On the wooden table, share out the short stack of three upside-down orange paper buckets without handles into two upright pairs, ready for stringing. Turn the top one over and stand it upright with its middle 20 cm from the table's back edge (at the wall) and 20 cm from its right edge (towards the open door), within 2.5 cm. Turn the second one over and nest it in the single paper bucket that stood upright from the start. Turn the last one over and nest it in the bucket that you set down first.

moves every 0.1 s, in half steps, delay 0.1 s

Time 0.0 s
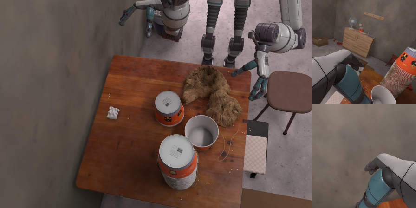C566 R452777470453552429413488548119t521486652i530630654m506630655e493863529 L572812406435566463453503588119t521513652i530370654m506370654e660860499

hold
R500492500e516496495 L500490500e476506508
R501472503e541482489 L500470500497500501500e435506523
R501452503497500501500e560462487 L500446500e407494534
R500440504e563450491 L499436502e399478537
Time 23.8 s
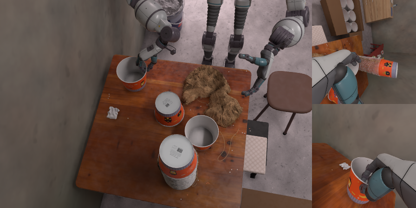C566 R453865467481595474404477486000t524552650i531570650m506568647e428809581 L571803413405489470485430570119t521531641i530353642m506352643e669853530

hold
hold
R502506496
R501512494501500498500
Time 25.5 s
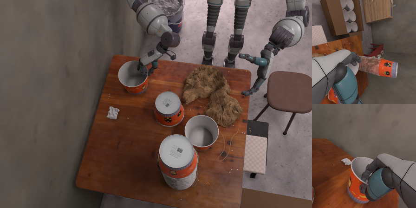C566 R453873465483596476403479486000t524552650i531570650m506568647e431813580 L571803414405489470486430570119t521531641i530353642m506352643e669853530

Rt499488502i499504499m501504499
Rt498488502i499507502m500506503
Rt497488501i499508502m500507503
Rt497488501i500508502m500507503
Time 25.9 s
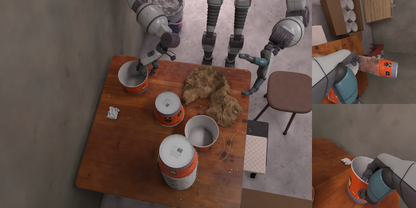C566 R453873465483596476403479486022t521534653i530578651m507575648e431813580 L571802413405489470485430570119t521531641i530353642m506352643e669853530

Rt497488501i500508502m500507503
Rt497488500i500508502m500507503
Rt498488500i500508502m499507503
Rt498488499i500508501m499508502
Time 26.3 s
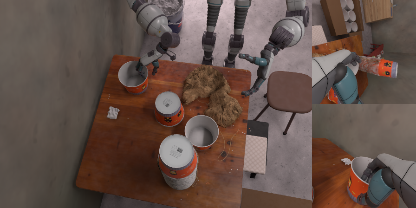C566 R453873465483596476403479486046t518520654i529588653m507584652e431813580 L571803413405489470485430570119t521531641i530353642m506352643e669853530

Rt499491499i500508501m500508502
Ri500508501m500507502
R500494500t505508500i500502500m500506501
R500480500t505506500i500503500m500507500
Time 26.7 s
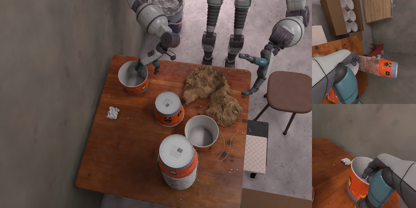C566 R453873465483596476403479486064t516510653i530596655m506592654e431813580 L571803413405489470485430570119t521531641i530353642m506352643e669853530

R502460496499498497500t504502500i500505500m500509500e488480496
R504440491t501494500i500509500m500511500e484474492
R512430477499494497500t500490500i500511500m500511500
R525436459498488495500t500489500i500511500m500511500
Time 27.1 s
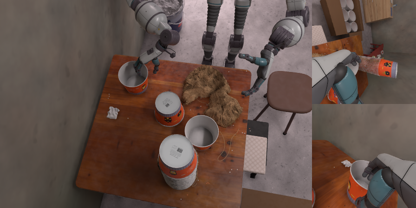C566 R454864464485596475403480485072t521512653i530604655m506604655e429809578 L571802413405489470486430570119t521531641i530353642m506352643e669853530

R536446435498482490500t500488500i500511500m500511500
R548462417497476487500t501488500i500511500m500511500
R554476404496472485500t501488500i500511500m500511500e518508446
R555488402495472484500t500489499i500511499m500511499e520508447
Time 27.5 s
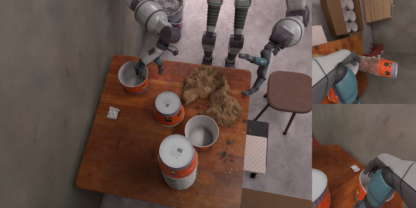C566 R461855452493596473404486474097t521499653i530617655m506617655e430810572 L571802414405489470485430570119t521531641i530353642m506352643e669853530

R556494401495472484500t500491499i500509499m500510500e522512446
R558506401495470484500m500507500e528518449
R555512407494472486500e528516452
R549512415494476486500e527514455
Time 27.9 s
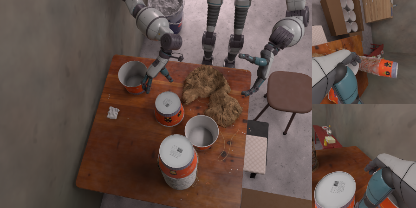C566 R474854430511595471412496453119t521486652i530630654m506630655e437813557 L571803413405489470485430570119t521531641i530353642m506352643e669853530

R541512431495480488500e522512464
R528512453496486491500e516510477
R515504474496492496500
hold
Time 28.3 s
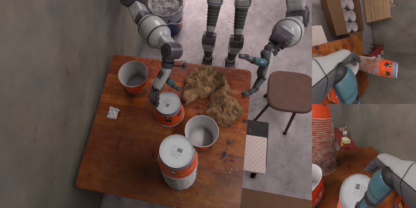C566 R482856417521593471418501443119t522486652i530630654m506630655e440815551 L571802413405489470485430570119t521531641i530353642m506352643e669853530

R501502498
hold
hold
hold
hold
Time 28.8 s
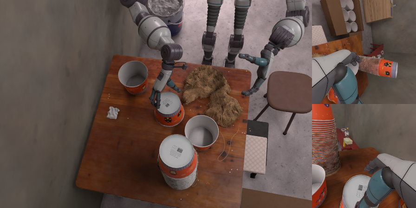C566 R482856416522593470418500442119t521486652i530630654m506630655e440815551 L571803413405489470485430570119t521531641i530353642m506352643e669853530

Rt500499500i500502500
Rt500492497i500510495m500506497
Rt498481490i500520488m500516490
Rt500475484i500525482m500520486
Rt501478482i500522480m500519484
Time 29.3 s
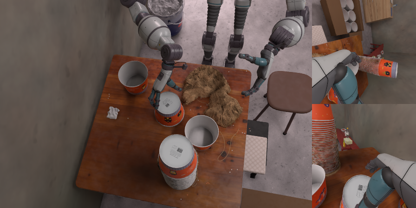C566 R482856416522593470418500443119t520469643i530647644m506644646e440815551 L571803413405489470485430570119t521531641i530353642m506352643e669853530

Rt501486487m500516485
Rt497494493
Rt500498497
hold
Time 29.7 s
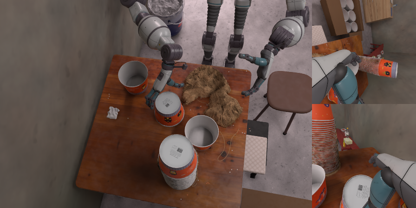C566 R482856416522593470418500443119t520456630i530660630m506660632e440815551 L571803413405489470485430570119t521531641i530353642m506352643e669853530

R500504500t501504502i500496504m500496504
R500512500t501507507i500492508m500493508
R499524497t500509510i500489510m500490510
R499534497t500508508i500497503m500498502
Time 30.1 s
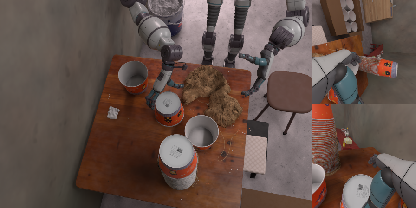C566 R482858416522593470418500442119t521462637i530653637m506654639e441816551 L571803413405489470485430570119t521531641i530353642m506352643e669853530

R500544496t500503502i500497501m500498500
R500552496t500498498i500498501m500498501
R499552497500502500500t500501500i500495504m500495504e510514503
R500542500t500503502m500496504
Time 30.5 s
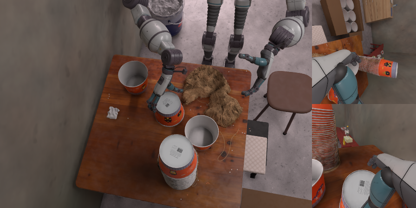C566 R482867415522593470418500443119t521465639i530650639m506651640e443818552 L571803413405489470485430570119t521531641i530353642m506352643e669853530

R498528499m500497503
R500520500
R500512500t500498499m500499500
Rt500501501i500497502m500499500
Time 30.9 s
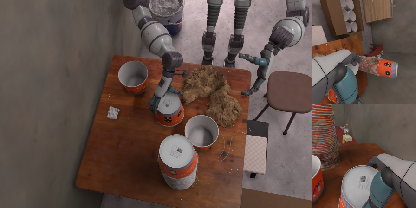C566 R482873415521593470418501443119t521468641i530647642m506647643e444821552 L571802413405489470485430570119t521531641i530353642m506352643e669853530

Rt500499500i500500501m500501500
Rt500498499m500501500
Rt500501500i500498500m500499500
Rt495501501i501498502m500498502
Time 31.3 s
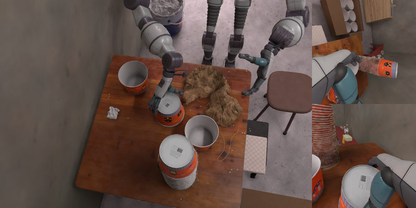C566 R482873415521593470418500443119t522467641i530646643m506647643e444821552 L571803413405489470485430570119t521531641i530353642m506352643e669853530

Rt496507504i501494503m500497502
Rt496508505i502494503m499494502
Rt495508503
Rt495511504i501494502m499494501
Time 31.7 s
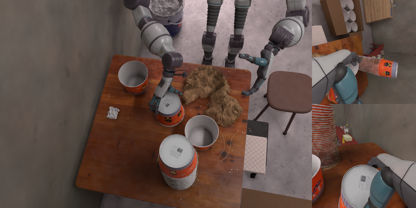C566 R482873415521593470418500443119t516475645i531640646m505642645e444821552 L571803413405489470485430570119t521531641i530353642m506352643e669853530

Rt494511504i500494502m500495502
Rt495509503
Ri499494502m500496502
Rt499506502m500495501
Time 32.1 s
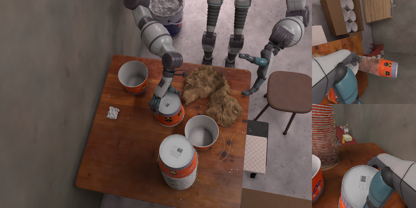C566 R482872415521593470418501443119t509481647i532638647m505638647e444820552 L571803413405489470485430570119t521531641i530353642m506352643e669853530

Rt501505502
hold
hold
hold
R500490500 Lt500496503i500504503m500504503
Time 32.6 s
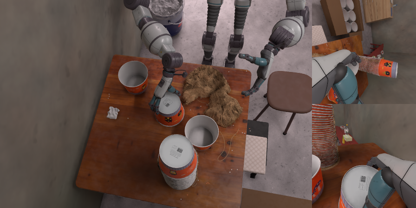C566 R482873415521593470418500443119t510480647i532637647m505637647e444820552 L571803413405489470485430570119t521531641i530353642m506352643e669853530

R500474500 Lt500493504i500508505m500508505
R499446497 Lt500490506i500510507m500510507
R501422498e483472489 Lt500491506i500511507m500511507
R501400498i499496501e478464485 Li500511507m500511506
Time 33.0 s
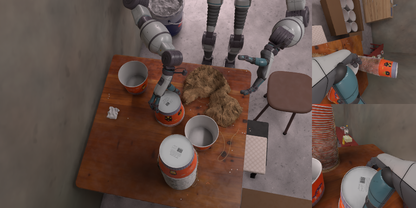C566 R482863415521593470418500443119t510481648i531635648m505636647e442818551 L571802413405489470486430570119t521522647i530362649m506362651e669853530

R500390500e479462483 Li500511505m500512504
R498388499501500498500i499495501e482464482 Lt500507496i500512503m500511502
R499392497499498497500e483464480 Lt500511493i500511502m500511501
R501408498499498493500e484470488 Lt500510493i500508500m500510500
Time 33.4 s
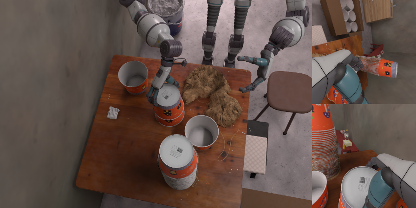C566 R482841415522592469418501443119t510482648i531634648m505635647e438810548 L571802413405489470486430570119t521525646i530378655m506377655e669853530

R502426496498496486500e487478496 Li500508500m500511500
R503450495496494476500e488488510 Li500509500m500511500
R502470492494492468500e487496522 Li500510500m500511500
R504486493492492462500 Li500511500m500511500
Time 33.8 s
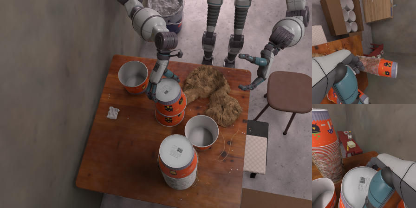C566 R483830414534589468420509441119t510482648i531634648m505635648e437807548 L571802413405489470486430570119t521530642i530387655m506389655e669853530

R502490492490492462500 Li500511500m500511500
R504492491490492462500 Li500511500m500511500
R504492491490490462500 Lt500501500i500511500m500511500
R506494492490490462500m500498500 Li500511500m500511500
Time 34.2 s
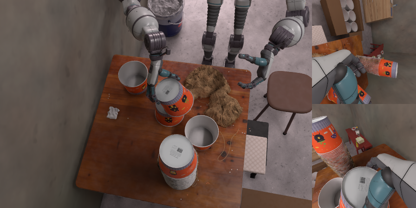C566 R485827412557574466429525435119t510483648i531633648m505635648e435809553 L571802413405489470485430570108t521530642i530401655m506403655e669853530

R504494493490492462500i499496501 Li500511500m500505500
R504494491491492460500i499495501m500497501 Li500505500m500505500
R506494492491492460500 L497500501t500499500i500501500m500501500
R507494490492492462500m500497501 L491500500t500495502i500501500m500502500
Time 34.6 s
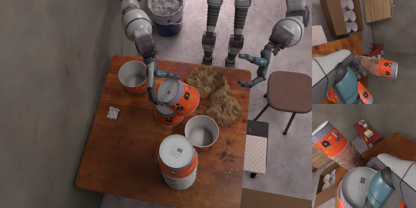C566 R488824410579551466444540428119t510483648i530632648m505633648e436813558 L571803413405489470485430570099t521531642i530412655m506412655e669853530

R509496491492492462500 L483500503t500499500i500502500m500502500
R510494489490492462500 L469500505t500496502
R509498491491492460500 L456500507t500494504
R507496490490492462500 L446500509t500491506
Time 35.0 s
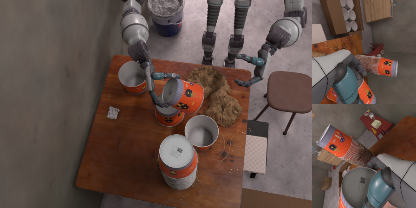C566 R490822408592526469460548422119t510484648i530632648m505633648e441819559 L565802414405489470486430570092t521526645i530413655m506413655e664854529

R509496491492492462500 L442500509t500492505
R512496490492492462500 L439500510t500493504e453508492
R512496490491492460500 L439498510t500493504e453506492
R512498488491492460500 L441500511t500492504e452506494
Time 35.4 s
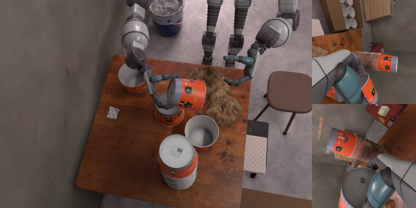C566 R492819406597498474479552417119t510484649i530632648m505632648e449828557 L553802416405489470485430570082t521516651i530413655m506413655e654856528

R514498489492492462500 L442500509t500490503e453506495
R512494490493492465500 L445500508t500489502e473498487
R511496492493492470500 L454498508t500489501e495490478
R508498493495494478500 L468500506t500491500e503492481
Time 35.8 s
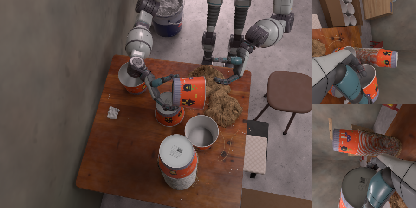C566 R494817405594473481496550413119t510484649i530631648m505632648e460835552 L542802418405489469485430570069t521503654i530413655m506413655e648856525

R508500497498498486500 L479502505t500492499e496498491
R503496499499500493500 L489500504t500491499
Lt500491500
R500500500 Lt500490500
